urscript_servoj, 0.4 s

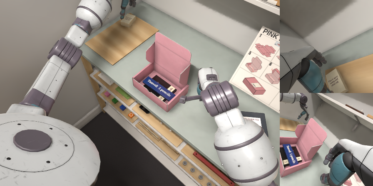R joints 94 37 -46 122 54 -81 31, 707 -20 1022, 17 12 -98, 79 57 21, 30, tips 21 33 153, 30 83 155, 6 83 154. L joints 103 42 -33 38 41 -65 -1, 966 699 904, -3 10 -99, -96 -29 0, 108, tips 22 6 154, 30 -122 155, 6 -122 155. Torso joints 351. Base. Camera 209 -253 1780, 36 44 -82, 71 -70 -7
servoj([1.6322, 0.6430, -0.8050, 2.1208, 0.9366, -1.4198, 0.5429]) # right
rq_move(190) # right
set_thumb([0.021, 0.033, 0.153]) # right
set_index([0.030, 0.083, 0.155]) # right
set_middle([0.006, 0.083, 0.154]) # right
servoj([1.7976, 0.7309, -0.5754, 0.6615, 0.7095, -1.1394, -0.0226]) # left
rq_move(25) # left
set_thumb([0.022, 0.006, 0.154]) # left
set_index([0.030, -0.122, 0.155]) # left
set_middle([0.006, -0.122, 0.155]) # left
set_torso([0.351])
set_base([0.000, 0.000, 0.0000])

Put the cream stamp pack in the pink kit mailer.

servoj([1.6322, 0.6439, -0.8043, 2.1225, 0.9369, -1.4201, 0.5436]) # right
servoj([1.7241, 0.7147, -0.5586, 0.6382, 0.7078, -1.0588, -0.0219]) # left
rq_move(26) # left
set_base([0.000, 0.000, 0.0001])
